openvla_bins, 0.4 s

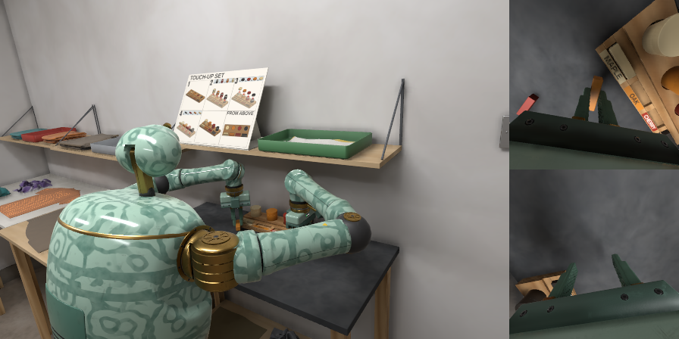R 156 241 1098, 9 95 29, -60 28 -74, 64. L -65 205 1309, 8 96 28, 100 -9 1, 15. Base. Camera 613, -9 -95 -28

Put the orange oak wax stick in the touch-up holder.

132 136 95 127 128 128 181 145 128 123 124 76 114 18 128 128 128
